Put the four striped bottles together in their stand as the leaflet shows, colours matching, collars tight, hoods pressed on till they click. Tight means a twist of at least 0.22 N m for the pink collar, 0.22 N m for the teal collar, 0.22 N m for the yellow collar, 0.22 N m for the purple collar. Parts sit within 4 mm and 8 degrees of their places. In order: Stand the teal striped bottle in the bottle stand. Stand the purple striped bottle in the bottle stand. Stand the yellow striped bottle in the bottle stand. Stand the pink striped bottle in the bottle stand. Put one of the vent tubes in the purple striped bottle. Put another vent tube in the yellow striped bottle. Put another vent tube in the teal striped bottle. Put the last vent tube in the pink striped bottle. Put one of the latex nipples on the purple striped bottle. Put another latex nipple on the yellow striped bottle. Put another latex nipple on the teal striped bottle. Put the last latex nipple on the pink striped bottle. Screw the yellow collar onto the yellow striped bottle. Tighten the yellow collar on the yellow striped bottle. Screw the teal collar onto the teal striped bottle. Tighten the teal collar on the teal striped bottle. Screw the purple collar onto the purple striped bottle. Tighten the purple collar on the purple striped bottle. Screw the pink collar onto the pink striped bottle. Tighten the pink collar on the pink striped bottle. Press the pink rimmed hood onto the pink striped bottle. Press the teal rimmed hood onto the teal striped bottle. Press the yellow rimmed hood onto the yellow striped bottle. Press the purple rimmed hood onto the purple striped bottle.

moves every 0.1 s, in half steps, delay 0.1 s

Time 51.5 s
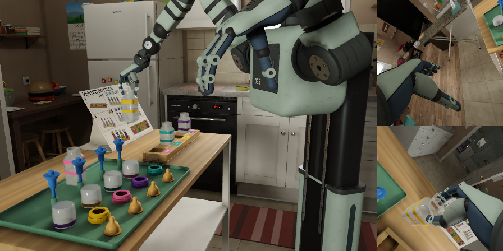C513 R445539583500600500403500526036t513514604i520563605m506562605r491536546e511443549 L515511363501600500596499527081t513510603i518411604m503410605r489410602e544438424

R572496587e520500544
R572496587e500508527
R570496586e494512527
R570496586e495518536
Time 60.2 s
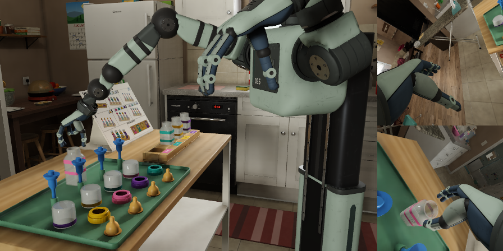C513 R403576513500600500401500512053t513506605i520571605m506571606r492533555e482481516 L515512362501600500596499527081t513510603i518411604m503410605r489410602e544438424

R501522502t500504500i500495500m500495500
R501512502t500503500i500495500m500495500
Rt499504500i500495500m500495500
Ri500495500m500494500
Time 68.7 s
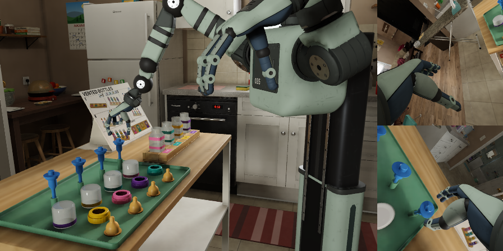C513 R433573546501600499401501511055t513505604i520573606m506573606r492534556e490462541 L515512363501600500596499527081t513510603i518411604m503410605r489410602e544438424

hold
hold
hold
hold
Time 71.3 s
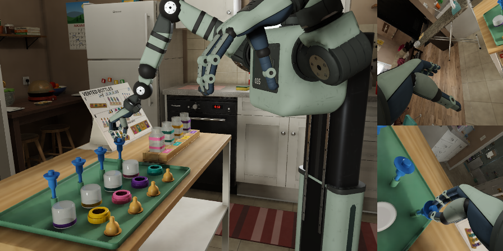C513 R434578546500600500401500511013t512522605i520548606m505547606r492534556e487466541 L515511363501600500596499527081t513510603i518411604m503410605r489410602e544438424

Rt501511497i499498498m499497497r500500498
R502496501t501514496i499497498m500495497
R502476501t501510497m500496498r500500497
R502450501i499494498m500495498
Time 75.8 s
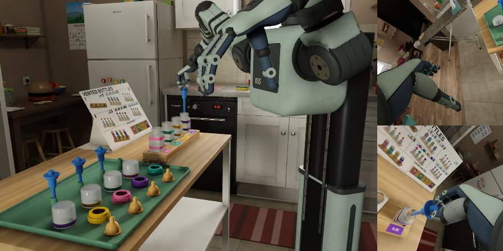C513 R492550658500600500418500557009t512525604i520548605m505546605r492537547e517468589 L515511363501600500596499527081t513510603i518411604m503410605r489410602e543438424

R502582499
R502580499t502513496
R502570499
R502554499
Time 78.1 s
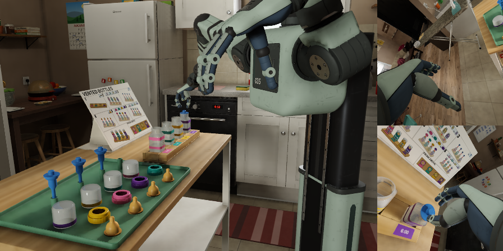C513 R489566652500600500417500556034t512516604i520562605m505562605r492535552e513472590 L515511363500600500596499527081t513510603i518411604m503410605r489410602e543438424

R453500402500490500500
R453504402500490500500
R453504402499490502500
R453504402499490502500
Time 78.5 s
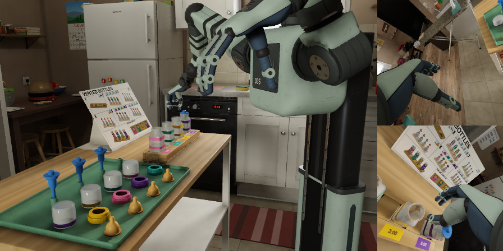C513 R479566632500600501414500550033t513516604i520562605m505562605r492534555e505465578 L515511363501600500596499527081t513510603i518411604m503410605r489410602e543438424

R453502402500490500500
R453502400498488499500
R453504400498488499500
R453504402500488500500
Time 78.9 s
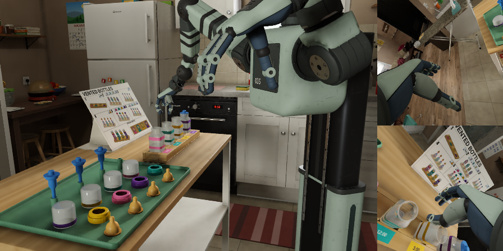C513 R467568608500600500409500542033t513516604i520562605m505562605r492534555e499461567 L515511363501600500596499527081t513510603i518411604m503410605r489410602e543438424

R453502402500488500500
R451502401500488500500
R451504401499488502500
R453504400499488502500
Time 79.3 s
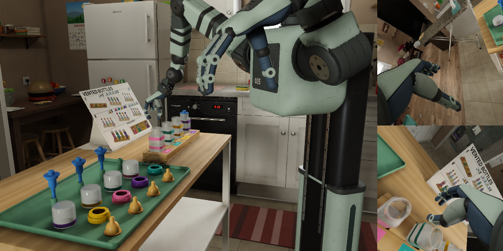C513 R457569586500600500406500534033t513516604i520562605m505562605r492534555e494460553 L515511363501600500596499527081t513510603i518411604m503410605r489410602e544438424

R453504402500488500500
R453502402500488500500
R451502401500488500500
R451504401500488500500
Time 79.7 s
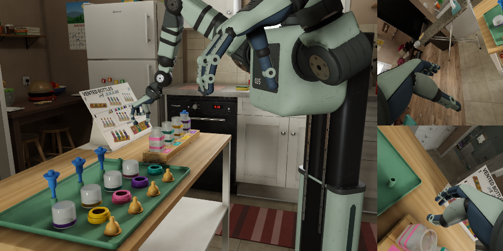C513 R447570565500600500403500525033t513516604i520562605m505562605r492534555e491460537 L515511363501600500596499527081t513510603i518411604m503410605r489410602e544438424

R453504402500490500500
R453504402500490500500
R453504402500488500500
R453504402500490500500
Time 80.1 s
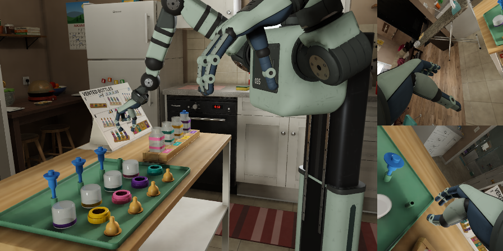C513 R438571546501600501402500518033t513516604i520562605m505562605r492534555e490462522 L515511363501600500596499527081t513510603i518411604m503410605r489410602e544438425

R454504404499490502500
R457504414499492502500
R463504424500492500500
R471502439500494500500
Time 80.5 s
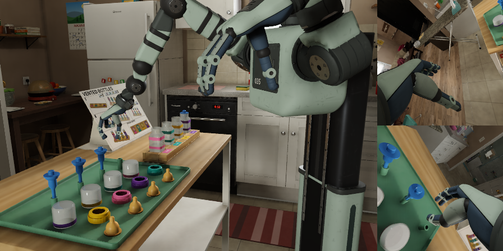C513 R428572527500600501401500512033t513516604i520562605m505562605r492534555e490466512 L515512362501600500596499527081t513510603i518411604m503410605r489410602e544438424

R478502456499496502500
R491500476
hold
hold
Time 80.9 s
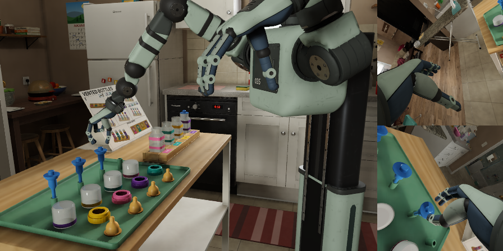C513 R424573518500600500400500509033t513516604i520562605m505562605r492534555e490468509 L515512362501600500596499527081t513510603i518411604m503410605r489410602e544438425

R501498502
R501500502t500502500i500498500m500498500
R502510501t500505500i500495500m500495500
R504522501i500494500m500495500
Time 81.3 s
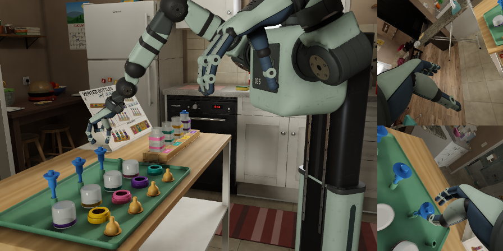C513 R424574518500600500400500509029t513518604i520560605m505560606r492534555e490469509 L515511363500600500596499527081t513510603i518411604m503410605r489410602e544438424

R504524501t500504500i500494500m500494500
R504518501t500504500i500494500m500494500
R502510501t500504500i500494500m500494500
Rt500504500i500494500m500494500
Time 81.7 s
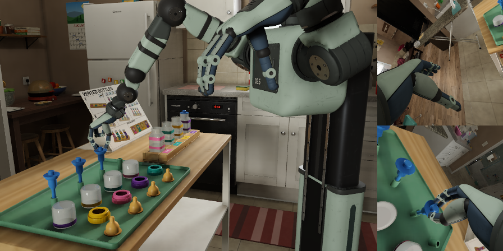C513 R424578518500600500400500509017t513523605i520553606m505553606r492534555e488471509 L515512363501600500596499527081t513510603i518411604m503410605r489410602e544438424

Rt500504500i500494500m500494500
Rt499505500i500494500m500494500
Rt500501499i499498499m500499499
Rt500507498i499497499m500498498r500500499
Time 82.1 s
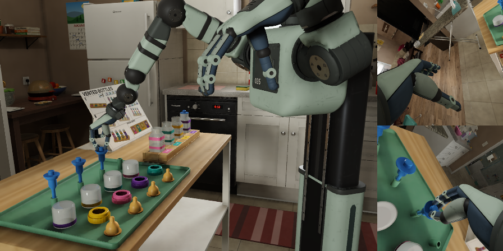C513 R424578518500600500400499509011t513524605i521548606m505548606r492534555e488472509 L515512362501600500596499527081t513510603i518411604m503410605r489410602e544438424

Rt501512496i499496498m500496497r500500497
R503494503t501514496i499494498m500494497
R503474503
R502448501t501513496i498493497m500493497r500500498
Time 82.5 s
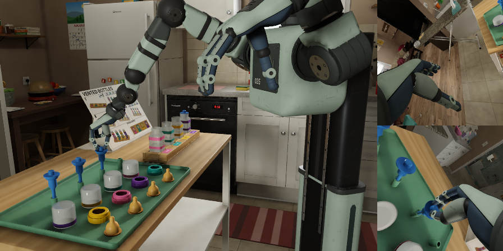C513 R425577518500600500400500509010t513526604i521548606m505549605r492534553e489470509 L515512362501600500596499527081t513510603i518411604m503410605r489410602e544438424

R502422501r500500498
R505406504r500500498
R514404523498502499500
R528414546499504498500i499494498r500500498
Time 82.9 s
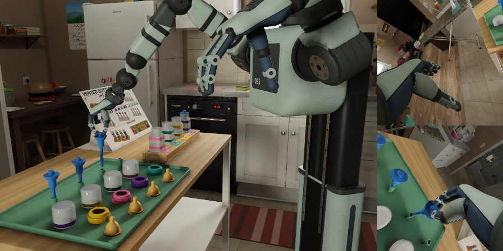C513 R425560519499600500400499509009t513526604i520548605m505548605r492534551e497457511 L515512362501600500596499527081t513510603i518411604m503410605r489410602e544438424

R540438573501506498500
R548464590500508500500
R552478597498510499500r500501498e518472545
R553482600498512499500
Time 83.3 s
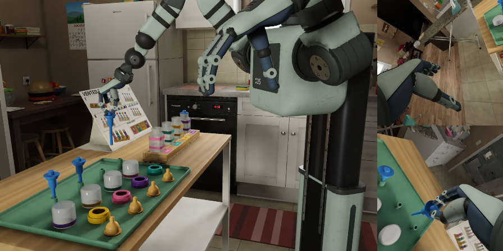C513 R433549535500600500401500514009t513526604i521548605m505548605r492534549e504448520 L515512362500600500596499527081t513510603i518411604m503410605r489410602e544438424

R554482598500512500500
R554482596500512500500
R556480599500512500500r500501499
R556480599500512500500
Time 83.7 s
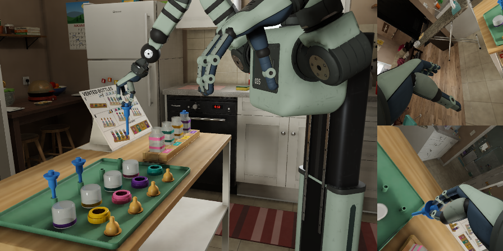C513 R445544559500600500403500524009t513526604i521548605m505548605r492535547e508443532 L515512363501600500596499527081t513510603i518411604m503410605r489410602e544438424

R554482598500512500500
R554484598501512498500
R556486597501512498500e516496543
R556488597500512500500e497504524
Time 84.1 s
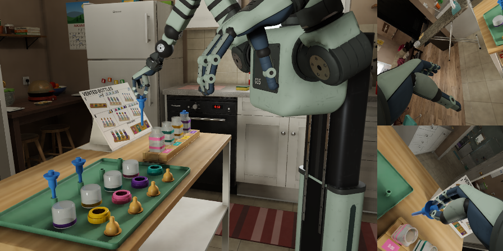C513 R456541580500600500405500532009t513526604i521548605m505548605r492536547e514440544 L515511363501600500596499527081t513510603i518411604m503410605r489410602e544438424

R554488596502512501500e492510525
R554492598502512501500e491512535
R554496598500512500500e494516546
R556500599500512500500e491522550
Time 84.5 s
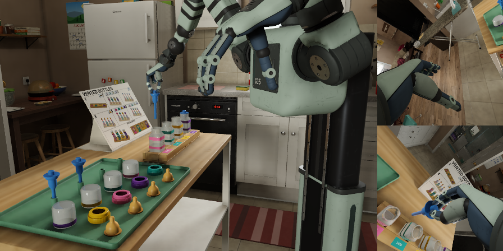C513 R466540598500600500408500540009t513526604i521548605m505548605r492536547e513442551 L515512363501600500596499527081t513510603i518411604m503410605r489410602e544438424

R556504599500512500500e492526554
R554508596500510500500e502524563
R551510587500508500500
R544510574502508501500e504526554
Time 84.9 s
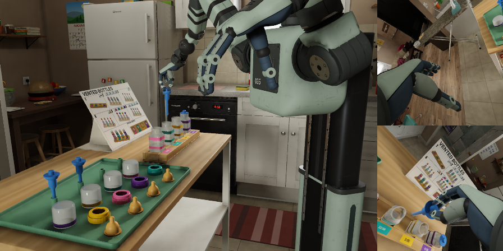C513 R477541619500600500412500547009t513526604i521548605m505548605r492536547e513447565 L515511363501600500596499527081t513510603i518411604m503410605r489410602e544438424

R536508559502506501500e493528538
R526506544501504498500e496524528
R516502524e501512517
Rt502513496
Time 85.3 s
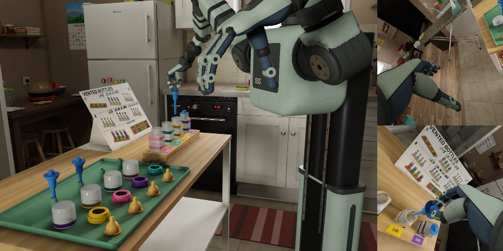C513 R483543631501600500414501550009t513526604i521548605m505548605r492536547e513452571 L515511363501600500596499527081t513510603i518411604m503410605r489410602e543438424

hold
hold
hold
hold
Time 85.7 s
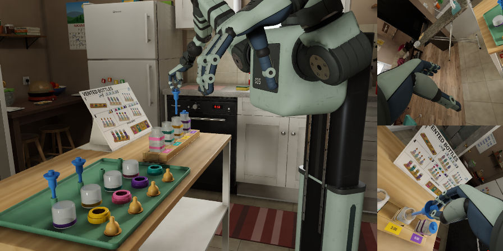C513 R483543631501600500414501550009t514526604i521548605m505548605r492536547e513452571 L515511363501600500596499527081t513510603i518411604m503410605r489410602e543438424

R501514496
R502530494
R502554494
R501572498
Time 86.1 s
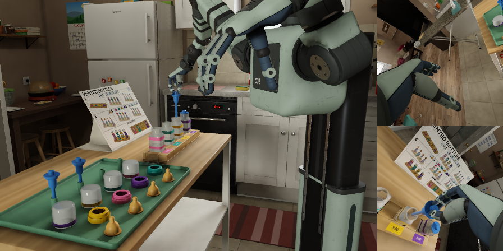C513 R483549631501600500414501550009t514526604i521548605m505548605r492536547e512455574 L515511363501600500596499527081t513510603i518411604m503410605r489410602e543438424

R502584501
R502584501
R504572499
R503554497
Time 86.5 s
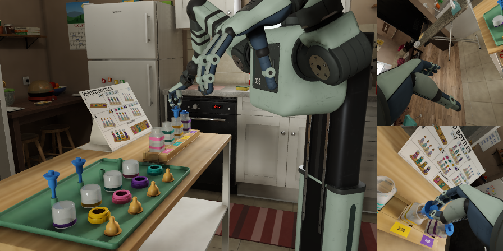C513 R483567631501600500414501550009t514526604i521548605m505548605r492536547e509465582 L515511363501600500596499527081t513510603i518411604m503410605r489410602e543438424

R503534497
R503520497
R502508499
hold
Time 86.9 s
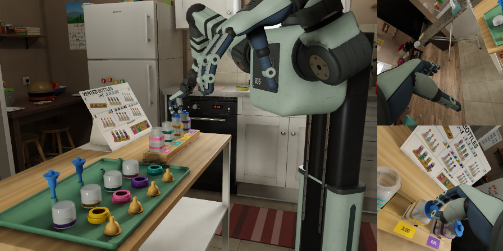C513 R483573631501600500414501550009t514526604i521548605m505548605r492536547e509468584 L515511363501600500596499527081t513510603i518411604m503410605r489410602e543438424

hold
R502498499
Rt501510497i499495498m499495498
Rt500503499i500498499m500498499
Rt500499500i500501500m500501500
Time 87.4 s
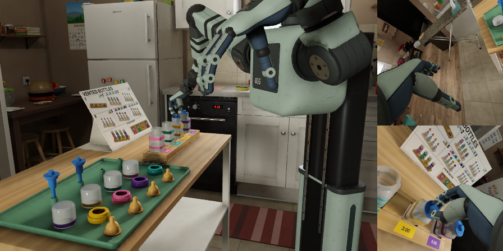C513 R483573631501600500414501550010t514526604i521548605m505548605r492536547e509468584 L515511363501600500596499527081t513510603i518411604m503410605r489410602e543438424

hold
Ri500501500m500501500
Rt500499500i500501500m500501500
Rt500497500i500503500m500503500
Rt500493500i499509500m500509500r500499502
R501494496t500491500i499512500m500512500r500499504
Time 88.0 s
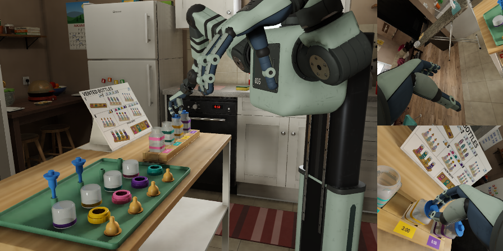C513 R483573631501600500414501550019t514522604i521553605m505554605r492536547e509468584 L515511363501600500596499527081t513510603i518411604m503410605r489410602e543438424

R499478491t499493500i499509500m500509500r500499504
R494464479500498500500t499497500r500499505
R479470452500494500500t499500500r500499505
R465484424500492500500
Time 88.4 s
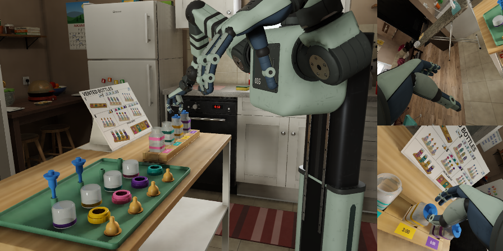C513 R481568626501600500413501549034t513516604i520562605m505562605r492534553e508464579 L515511363501600500596499527081t513510603i518411604m503410605r489410602e543438424

R457496409500490500500t500501500
R452500404499490502500r500500501
R453502402499490502500
R455502402500488500500
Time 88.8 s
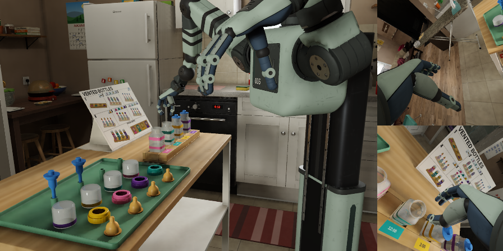C513 R471568606500600500409500542033t513516604i520562605m505562606r492534555e502459568 L515511363501600500596499527081t513510603i518411604m503410605r489410602e543438424

R455502402500486500500
R453502402500486500500
R451502401500486500500
R451502401500486500500
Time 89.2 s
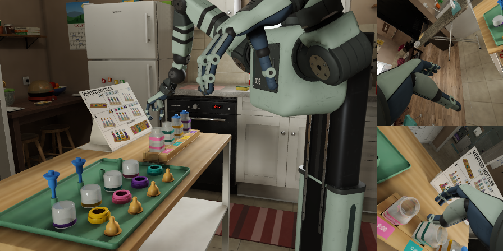C513 R459569582501600500405500531033t513517604i520562605m505562606r492534555e496457555 L515511363501600500596499527081t513510603i518411604m503410605r489410602e543438424

R453502402500486500500
R453502402499486502500
R453502402499486502500
R455502402500486500500
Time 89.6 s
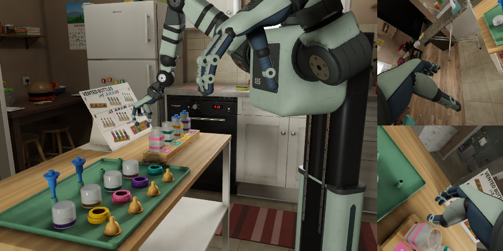C513 R450569564500600500403500522033t513517604i520562605m505562606r492534555e492458540 L515511363501600500596499527081t513510603i518411604m503410605r489410602e544438424

R455502402498486499500
R452502404500486500500
R452504404500486500500
R453504402499486502500
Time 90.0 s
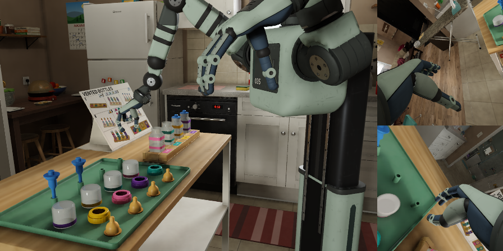C513 R440570543501600500401501512033t513517604i520562605m505562606r492534555e491460525 L515511363501600500596499527081t513510603i518411604m503410605r489410602e544438424

R453504402499486502500
R452502404500486500500
R452502404500488500500
R452502404500488500500
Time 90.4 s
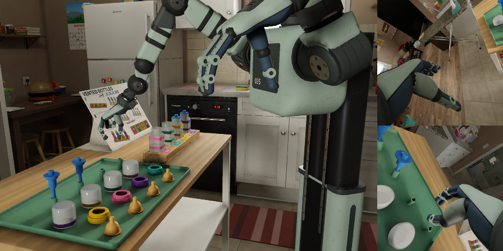C513 R429572519500600500400500501033t513517604i520562605m505562605r492534555e491464514 L515512363501600500596499527081t513510603i518411604m503410605r489410602e544438425

R454504404500488500500
R455502407499488502500
R459502414499490502500
R464502426500492500500
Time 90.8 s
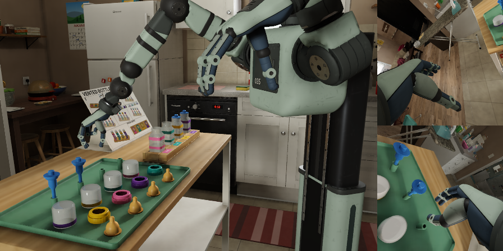C513 R419573499500600500400500494033t513517604i520562605m505562605r492534555e490470506 L515512362501600500596499527081t513510603i518411604m503410605r489410602e544438425

R470502441500492500500
R477500458499494502500
R491500476
R498498493
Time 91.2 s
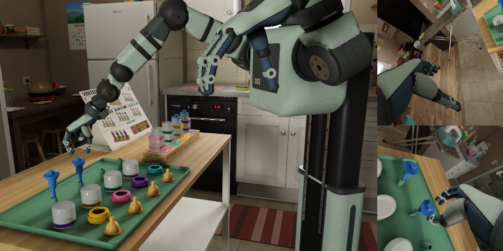C513 R415573491500600500400500490033t513517604i520562605m505562606r492534555e490474503 L515512362501600500596499527081t513510603i518411604m503410605r489410602e544438424

hold
hold
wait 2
R501500504
R500500506
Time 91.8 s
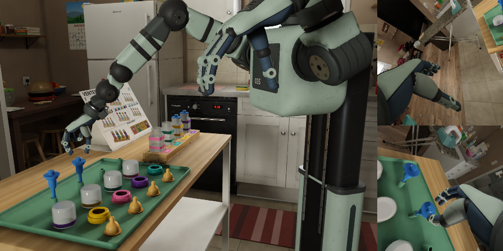C513 R415573491500600500400500490033t513517604i520562605m505562606r492534555e489475503 L515512362501600500596499527081t513510603i518411604m503410605r489410602e544438424

hold
hold
hold
R502510501t500503500i500496500m500496500
R499522502t500505500i500495500m500494500
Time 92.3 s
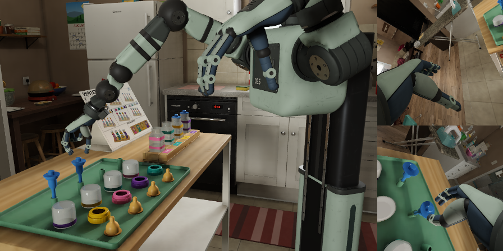C513 R415573491500600500400500490033t513517604i520562605m505562605r492534555e489475503 L515512362501600500596499527081t513510603i518411604m503410605r489410602e544438424

R499524502i500494500
R499518502t500504500i500494500m500494500
R501510502t500504500i500494500m500494500
Rt500504500i500494500m500494500
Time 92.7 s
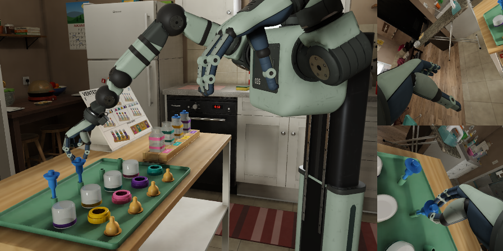C513 R414578491500600500400500490021t513522604i520555606m505555606r492534555e488479503 L515512362501600500596499527081t513510603i518411604m503410605r489410602e544438424

Rt500504500i500494500m500494500
Rt500504500i500494500m500494500
Rt500499500i500498500m500494500
Rt500501499i500498499m500498499
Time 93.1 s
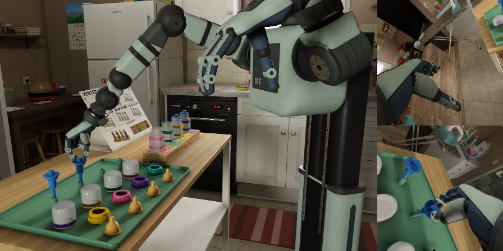C513 R414578492500600500400500490012t513524605i520549606m505548606r492534555e488479503 L515512362500600500596499527081t513510603i518411604m503410605r489410602e544438424

Rt500507498i499496498m500498498
R504496501t501513497i499494498m500497498r500500498
R504474501
R502448501r500500497
